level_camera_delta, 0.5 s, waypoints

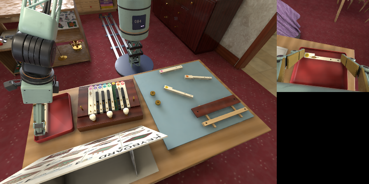R -424 533 277, -39 91 -16, -39 -1 92, 159. Camera 1332, 2 78 62, 100 -2 0

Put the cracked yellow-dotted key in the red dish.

R500512500499500499515
